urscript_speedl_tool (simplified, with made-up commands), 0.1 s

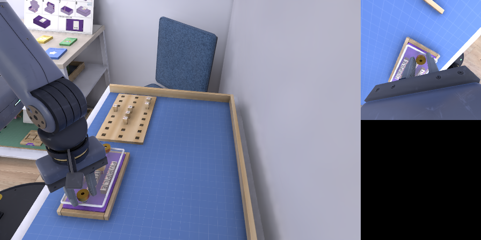R -180 453 333, 0 100 0, -75 0 -66, 30. Base. Camera 518, 3 60 80, 100 -5 0

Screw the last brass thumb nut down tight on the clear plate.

speedl(in_tool([0.001, 0.000, -0.006, -0.01, -0.01, -0.06]), a=5)
rq_move(250)
set_base([0.000, 0.000, 0.00])
